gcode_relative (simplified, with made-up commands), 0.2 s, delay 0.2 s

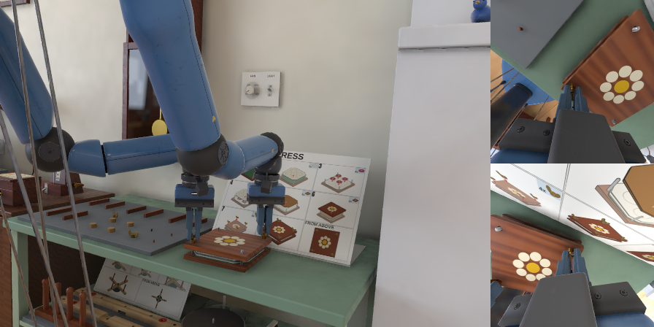R 583 -195 805, 0 0 -100, 59 -81 0, 9. L 436 -71 804, 0 0 -100, 59 -81 0, 9. Base. Camera -360 -642 1105, 87 47 -12, 48 -87 5

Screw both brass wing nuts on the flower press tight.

T1 G91 G1 X0.3 Y0.4 Z-0.1 A0.0 B0.4 C-21.1 S0.0
T2 G91 G1 X0.0 Y0.0 Z0.0 A0.1 B0.0 C-21.1 S0.0
